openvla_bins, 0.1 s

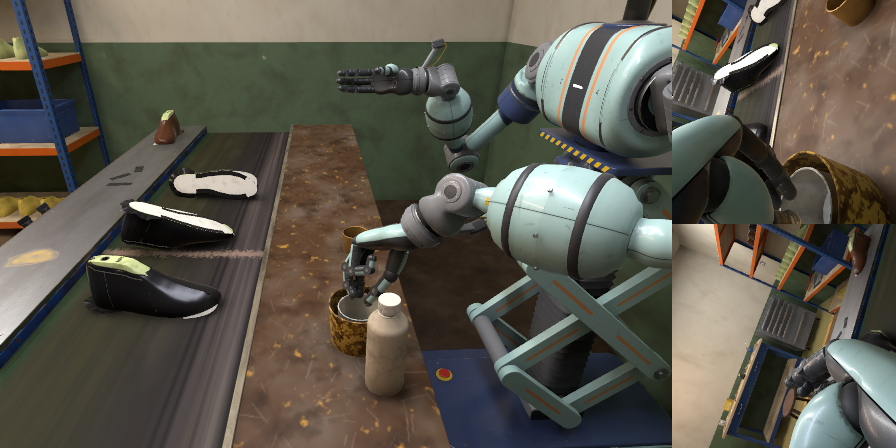R 54 -343 978, -73 17 -66, -68 -15 72, 96, tips 15 -12 123, 21 106 124, 4 106 125, -13 107 122. L 47 112 675, -31 94 16, 68 34 -65, 9, tips 14 -39 124, 21 -63 125, 4 -63 125, -10 -43 56. Camera 1171, 0 -89 -45

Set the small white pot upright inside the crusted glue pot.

128 128 128 128 128 128 255 128 128 128 128 128 128 128 128 128 128 128 128 128 123 125 128 128 128 31 128 132 128 129 128 128 129 128 128 128 129 132
